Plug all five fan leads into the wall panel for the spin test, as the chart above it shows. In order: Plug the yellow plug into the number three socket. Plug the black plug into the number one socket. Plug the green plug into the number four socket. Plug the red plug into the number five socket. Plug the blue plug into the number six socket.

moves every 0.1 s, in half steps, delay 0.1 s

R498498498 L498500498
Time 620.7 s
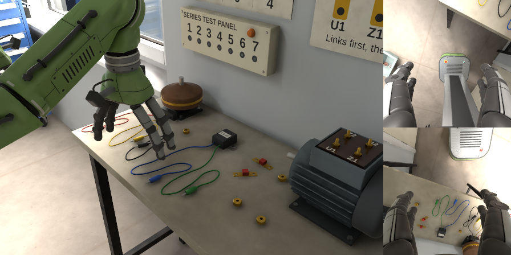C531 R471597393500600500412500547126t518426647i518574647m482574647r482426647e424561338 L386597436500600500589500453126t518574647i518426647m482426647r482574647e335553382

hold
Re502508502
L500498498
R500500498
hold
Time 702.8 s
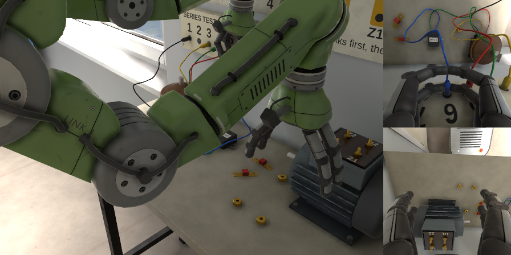C531 R542597371500600500430500571126t518426647i518574647m482574647r482426647e481562333 L528592480492599514435484574000t519506630i518496630m482490628r482512629e467541434

L498496500t500503499i500499497m500503498r500496498
Lt500512502i500486501m500493502r500506502
L498498500t500513503i500484502m500491502r500508502
L495492497t499512501i500484502m500491502r500508502
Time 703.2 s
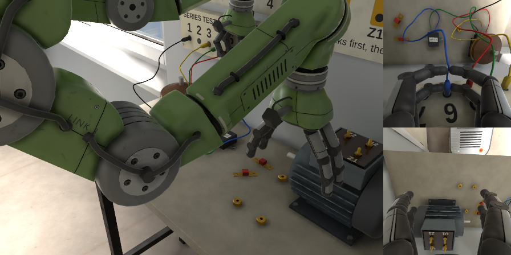C531 R542597371500600500430500571126t518426647i518574647m482574647r482426647e481562333 L528592480492599514435484574008t519513630i518490629m482487629r482514630e466541434

L491484491t499504500i500493501r500505501
L481472483500500498500t500500499i500499500m500498500r500501500
L472464472501500496500t500500499i500500499m500499500r500501500
L456462460503500490500t500506500i500494500m500494500r500506500
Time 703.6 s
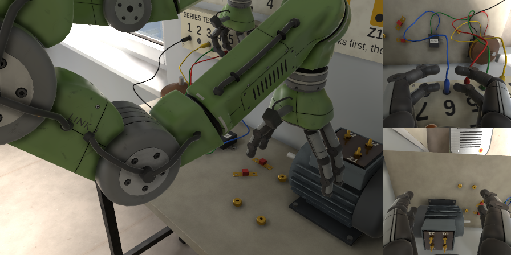C531 R542597371500600500430500571126t518426647i518574647m482574647r482426647e481562333 L526588478493599514435485574024t518520631i518480631m482480631r482520631e465542433

L442462448501500482500t500510500i500490500m500490500r500510500
L426466438503502477500
L416470436502502475500
L420476439503502477500m500498500
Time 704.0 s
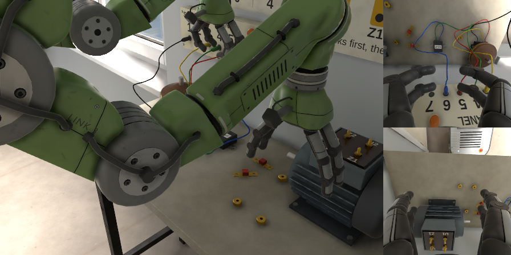C531 R542597371500600500430500571126t518426647i518574647m482574647r482426647e481562333 L513580467508598517434493574042t518529631i518471631m482471631r482529631e450550424

L436482449501502482500
L456490464501502490500
L473496480499502496500
L489498492
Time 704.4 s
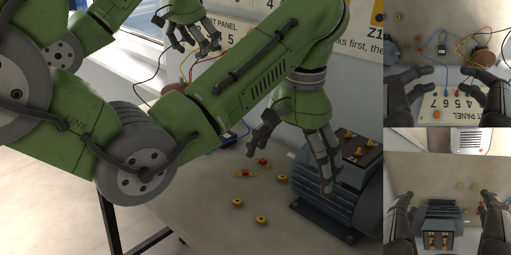C531 R542597371500600500430500571126t518426647i518574647m482574647r482426647e481562333 L502576457521596519434499575044t518530631i518470631m482470631r482530631e433558415

L495500497
hold
hold
hold
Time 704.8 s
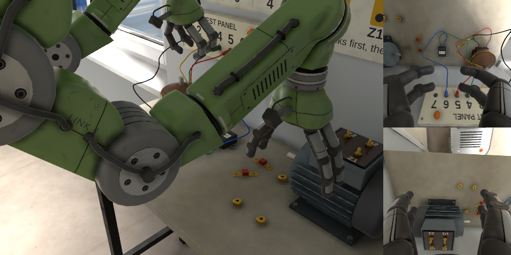C531 R542597371500600500430500571126t518426647i518574647m482574647r482426647e481562333 L501576457521596518435500576044t518530631i518470631m482470631r482530631e432558414

L498498498
hold
hold
hold
